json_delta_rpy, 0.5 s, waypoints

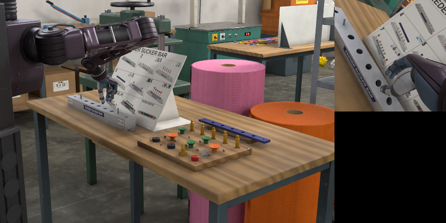R 465 -62 81, 0 0 -100, 100 -2 0, 23, tips 13 21 105, 20 57 105, 5 57 106, -8 35 54, -18 34 48. Base. Camera -1039 -1154 550, 85 46 -27, 48 -88 0

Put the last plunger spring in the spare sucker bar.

{"arm": {"position": {"x": -62.6, "y": -183.5, "z": 13.3}, "rotation": {"roll": 0.1, "pitch": 0.2, "yaw": 9.9}, "thumb": {"thumb_x": 0.0, "thumb_y": -0.7, "thumb_z": -0.1}, "index": {"index_x": 0.0, "index_y": -0.2, "index_z": 0.0}, "ring": {"ring_x": 0.0, "ring_y": -0.8, "ring_z": 0.5}, "little": {"little_x": 0.9, "little_y": -1.0, "little_z": 1.9}}, "base": {"forward": -0.1, "left": -0.1, "turn_left": 0.0}}
